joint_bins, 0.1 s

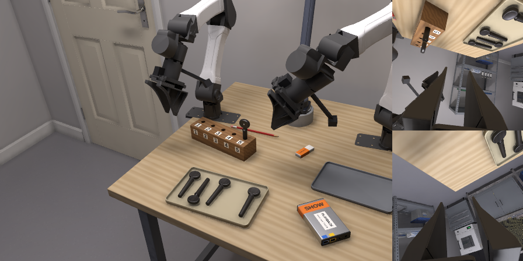R joints -3 -32 125 50 95 25, 305 -309 158, 60 -12 -79, 43 88 19, 44. L joints 38 -6 108 37 58 -31, 306 20 176, 12 -76 -65, 99 15 0, 32. Camera 1205 306 779, -72 -43 -54, -45 89 -11

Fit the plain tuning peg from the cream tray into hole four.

150 138 116 133 138 135 150 114 126 128 131 126 127 110
